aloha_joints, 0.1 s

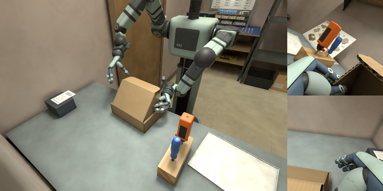R joints 140 -8 -28 115 -44 14 35, 544 -196 1000, 14 60 -79, 92 -38 -12, 81, tips 12 -11 103, 18 89 104, 4 90 105, -11 90 103. L joints 89 -6 21 93 -64 109 6, 564 38 916, 91 -41 -3, -41 -91 0, 0, tips 12 -28 105, 17 -40 105, 2 -41 104, -10 -41 101. Torso joints 724. Base. Camera 1032 289 1391, -66 -45 -61, -55 83 -2
[1.559, -0.099, 0.358, 1.619, -1.111, 1.909, 0.098, 0.00, 0.012, -0.028, 0.105, 0.017, -0.040, 0.105, 0.002, -0.041, 0.104, -0.010, -0.041, 0.101, 2.449, -0.145, -0.484, 2.010, -0.775, 0.245, 0.618, 1.00, 0.012, -0.011, 0.103, 0.018, 0.089, 0.104, 0.004, 0.090, 0.105, -0.011, 0.090, 0.103, 0.724, 0.000, 0.000, 0.000]

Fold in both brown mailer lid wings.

[1.560, -0.096, 0.356, 1.620, -1.113, 1.900, 0.098, 0.00, 0.012, -0.041, 0.101, 0.017, -0.037, 0.103, 0.004, -0.035, 0.100, -0.010, -0.040, 0.102, 2.449, -0.202, -0.378, 1.748, -0.710, -0.168, 0.651, 1.00, 0.012, -0.011, 0.104, 0.018, 0.089, 0.104, 0.004, 0.089, 0.106, -0.011, 0.090, 0.103, 0.723, 0.000, 0.000, 0.000]
